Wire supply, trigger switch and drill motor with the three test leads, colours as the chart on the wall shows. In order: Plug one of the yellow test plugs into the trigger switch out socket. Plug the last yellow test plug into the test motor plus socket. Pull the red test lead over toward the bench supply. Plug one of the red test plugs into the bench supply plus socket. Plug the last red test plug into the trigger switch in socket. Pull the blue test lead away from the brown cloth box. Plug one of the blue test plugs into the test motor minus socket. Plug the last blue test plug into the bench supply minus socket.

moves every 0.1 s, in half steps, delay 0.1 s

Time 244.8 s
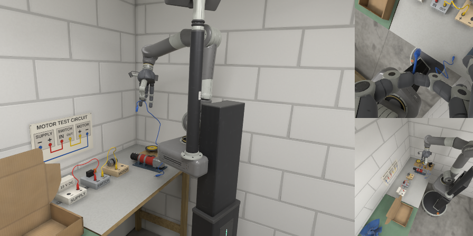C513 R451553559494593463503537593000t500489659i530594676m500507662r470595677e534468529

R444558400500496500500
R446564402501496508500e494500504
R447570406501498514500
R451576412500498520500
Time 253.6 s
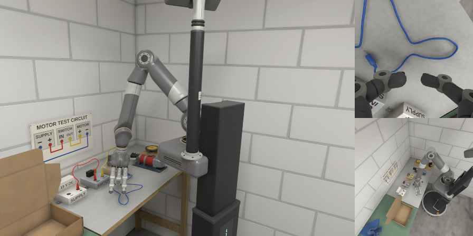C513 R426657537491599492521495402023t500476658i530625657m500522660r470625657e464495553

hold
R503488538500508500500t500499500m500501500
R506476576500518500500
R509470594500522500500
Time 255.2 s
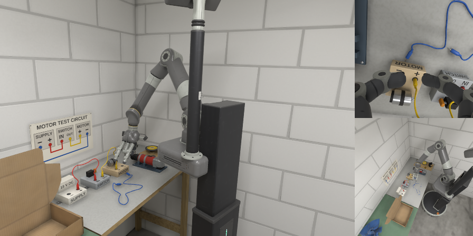C513 R430642594488599498473495404025t500475658i530625657m500523660r470625657e493492581

hold
R500500500500502500500
hold
R500504500
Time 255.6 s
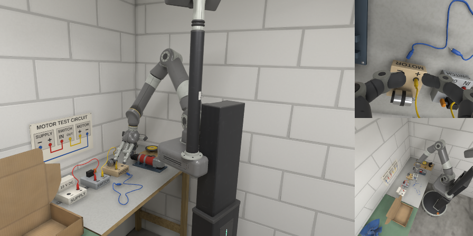C513 R430643594488599498472495404025t500475658i530625657m500523660r470625657e492492581

R500526500500502500500
R498552498500504500500
R496570496500506500500
R498576496500506500500
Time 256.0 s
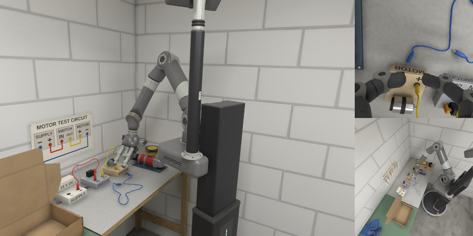C513 R429655593489599498469494405025t500475658i530625657m500523660r470625657e485498584

R500574498500504500500
R500570500500504502500
R500562498502504502500
R500552498
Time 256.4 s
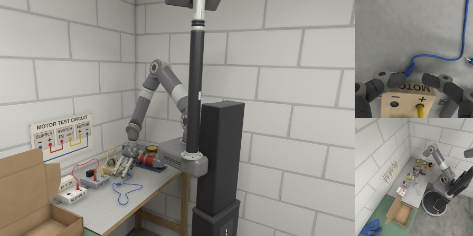C513 R429670593488599498466495406025t500475658i530625657m500523660r470625657e475509586

R498536500
R500524500500500500500
R502514500
R500508500
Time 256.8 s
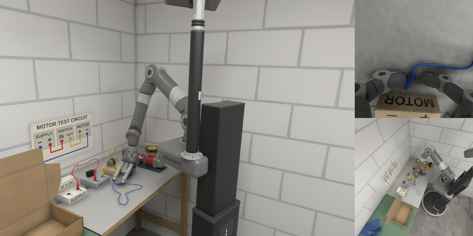C513 R429675593488599498466495406025t500475657i530625657m500523660r470625657e471513587

hold
hold
Rt500503501m500495500
R498500498t500504501
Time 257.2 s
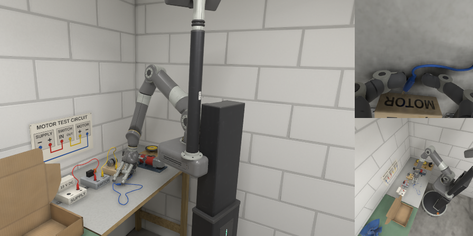C513 R429675593488599499466495406022t500476657i530625657m500521660r470625657e470513587

Rm500495500
Rt500504501m500495500
Rm500495500
Rt500503501m500495500
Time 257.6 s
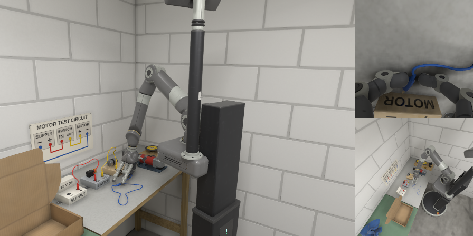C513 R429675593488599499466495406012t500480658i530625657m500515660r470625657e470513587

Rt500503500m500495500
Rt500504500m500495500
Rt500499500m500495500
Rt500502499i500499501m500495497r500499501
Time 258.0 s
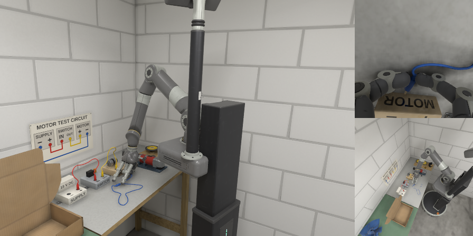C513 R429675593488599499466495406007t500482658i530625657m500512661r470625657e470513587

Rt500503498i500496503m500494496r500496503
Rt500505498i500495505m500493496r500494505
Rt500504499i500495504m500496498r500494505
Ri500496504m500495498r500496504
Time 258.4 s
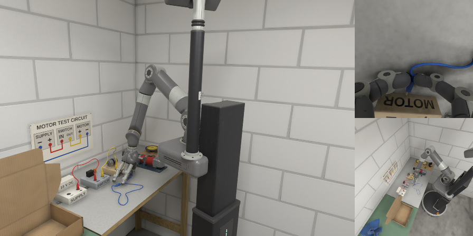C513 R429675593488599499466495406004t500483657i530620661m500510659r470619662e470514587

Rt500504498i500496503m500494497r500496503
R500498500t500505498i500496503m500493497r500496503
R500486500i500498501m500492496r500499501
R500472500t500506498i500497502r500496502
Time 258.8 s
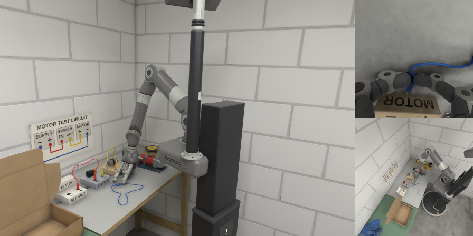C513 R429673593488599499466495406004t500483658i530615664m500510660r470617664e471513587

R500464500t500506497i500494504m500490495r500495503
R500464500t500507497i500492505r500496503
R500472500i500492505m500489494r500492505
R500480500t500508496i500492505m500488493r500492505
